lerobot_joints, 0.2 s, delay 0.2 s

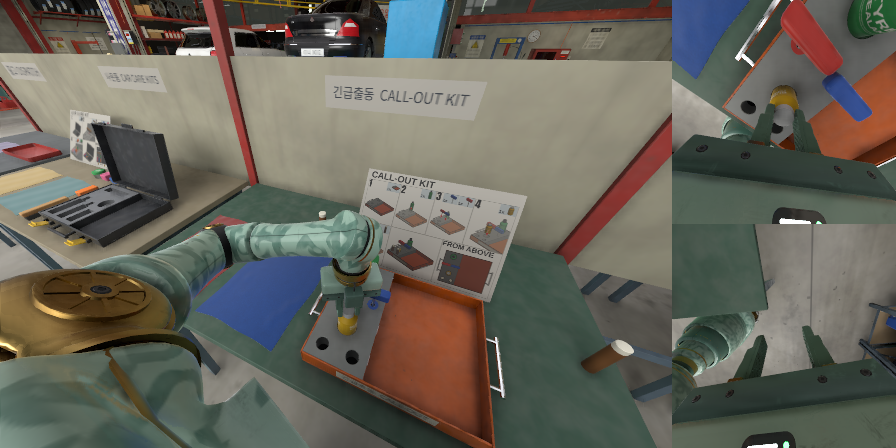R joints 80 78 -60 107 135 -128 50, 423 -437 228, 0 0 -100, 40 -92 0, 50. L joints 52 47 -52 130 122 -140 -11, 367 209 114, -1 0 -100, 73 -69 -1, 26. Torso joints 313. Base. Head 40 38. Camera 142 55 561, 60 51 -62, 64 -77 0
{"right_j1.pos": 79.5, "right_j2.pos": 78.0, "right_j3.pos": -60.4, "right_j4.pos": 106.8, "right_j5.pos": 135.3, "right_j6.pos": -128.1, "right_j7.pos": 49.9, "right_grip.pos": 46, "left_j1.pos": 52.4, "left_j2.pos": 47.5, "left_j3.pos": -52.4, "left_j4.pos": 130.1, "left_j5.pos": 121.7, "left_j6.pos": -140.0, "left_j7.pos": -10.6, "left_grip.pos": 24, "t1.pos": 312.9, "forward.pos": 0.0, "left.pos": 0.0, "turn_left.pos": 0.0, "pan.pos": 40.0, "tilt.pos": 38.0}

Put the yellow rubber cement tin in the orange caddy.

{"right_j1.pos": 79.5, "right_j2.pos": 78.0, "right_j3.pos": -60.4, "right_j4.pos": 106.8, "right_j5.pos": 135.3, "right_j6.pos": -128.1, "right_j7.pos": 49.9, "right_grip.pos": 46, "left_j1.pos": 50.1, "left_j2.pos": 47.0, "left_j3.pos": -51.7, "left_j4.pos": 129.4, "left_j5.pos": 118.9, "left_j6.pos": -139.5, "left_j7.pos": -12.4, "left_grip.pos": 0, "t1.pos": 313.0, "forward.pos": 0.0, "left.pos": 0.0, "turn_left.pos": 0.0, "pan.pos": 40.0, "tilt.pos": 38.0}
